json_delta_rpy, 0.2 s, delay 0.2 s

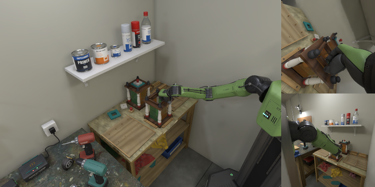R 461 -550 228, -26 -31 -91, 58 -81 10, 8, tips 16 35 124, 24 58 125, 6 57 126, -11 41 56. Base. Camera 877 442 1067, -18 -79 -58, -96 26 -5

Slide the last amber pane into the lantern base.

{"arm": {"position": {"x": -0.1, "y": -0.4, "z": -0.1}, "grip": 0.00}}
